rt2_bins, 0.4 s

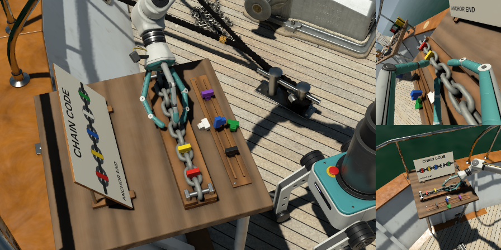R 644 -95 883, 8 86 -50, 10 -50 -86, 46, tips 0 -30 200, 26 15 199, -26 11 198. Base. Camera 882 696 1928, -20 -58 -79, -94 35 -1

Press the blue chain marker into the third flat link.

0 128 128 132 128 128 128 177 128 128 128 128 128 128 129 129 129 128 128 128
